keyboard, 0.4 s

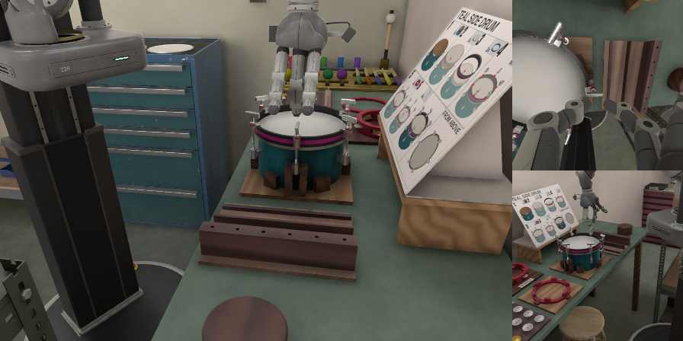R 83 246 754, -4 99 -15, -22 -16 -96, 19, tips 0 -22 176, 30 125 157, 0 20 178, -30 122 160. Base. Camera 468, -1 47 88, 100 2 0

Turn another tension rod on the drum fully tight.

> a1 f3 s1 q42
